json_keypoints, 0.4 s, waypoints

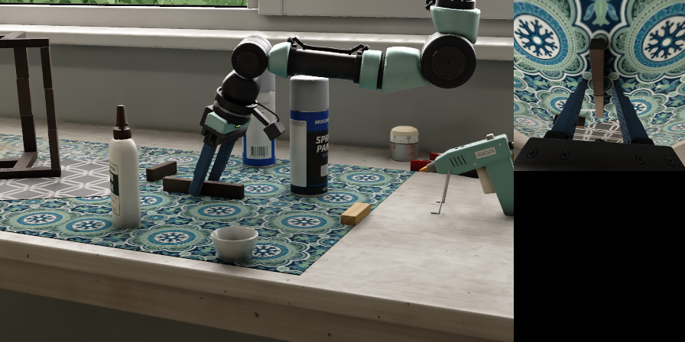R 460 89 17, 41 -1 -91, 2 100 0, 42. Camera -313 1266 389, 48 -84 -24, -87 -49 -1
{"arm": {"points": [411.4, 90.0, 127.0, 459.5, 57.5, 17.5, 460.9, 119.8, 17.3]}}

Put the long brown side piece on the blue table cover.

{"arm": {"points": [410.8, 90.3, 126.7, 459.4, 77.8, 17.1, 459.9, 100.1, 17.0]}}
